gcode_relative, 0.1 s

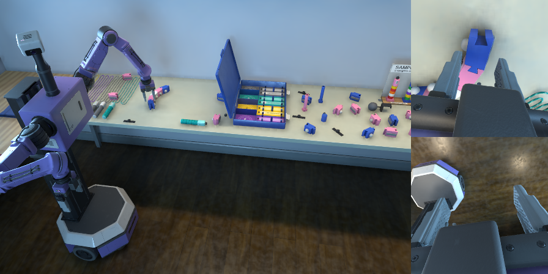R 350 -481 250, 0 0 -100, 0 -100 0, 94. L 326 526 74, 0 1 -100, -89 -45 0, 49. Base. Camera 1096 -1232 1298, -17 74 -65, 98 18 -5

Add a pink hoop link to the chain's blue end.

T2 G91 G1 X-10.0 Y4.9 Z1.9 A0.1 B-0.1 C9.8 S49.4
